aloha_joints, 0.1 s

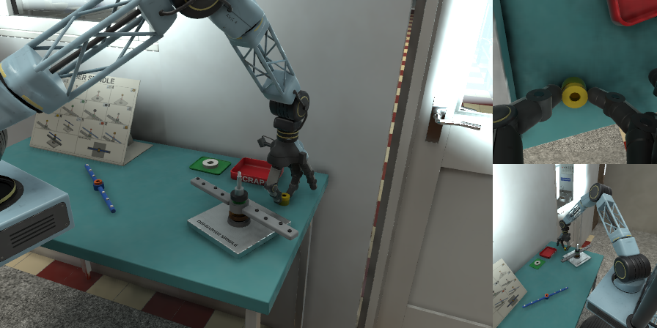R joints 36 53 22 91 -27 42 8, 747 -263 32, 0 0 -100, 99 -17 0, 29, tips 0 -27 176, 30 95 176, 0 25 178, -30 103 173. Torso joints 521. Camera -197 -793 669, 73 52 -45, 58 -81 1
[0.629, 0.926, 0.386, 1.583, -0.467, 0.724, 0.140, 0.19, 0.000, -0.027, 0.176, 0.030, 0.095, 0.176, 0.000, 0.025, 0.178, -0.030, 0.103, 0.173, 0.521]

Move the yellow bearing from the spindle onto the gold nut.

[0.627, 0.922, 0.383, 1.590, -0.470, 0.713, 0.144, 0.20, 0.000, -0.028, 0.176, 0.030, 0.095, 0.176, 0.000, 0.026, 0.178, -0.030, 0.103, 0.173, 0.521]
